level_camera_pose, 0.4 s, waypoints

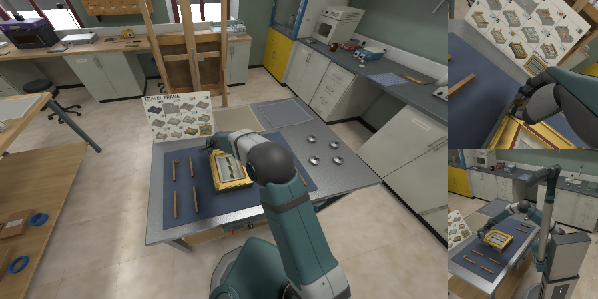R -84 685 542, -12 99 -3, -25 0 97, 15, tips 22 31 124, 24 59 125, 5 61 125. Base. Head 36 51. Camera 776, 0 78 63, 100 0 0
R479671386488599497475500597015t500500500i500500500m500500500 B500500500 E500500

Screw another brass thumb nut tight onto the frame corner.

R479671386488599497476500597035t494488500i501513500m499512500 E501500
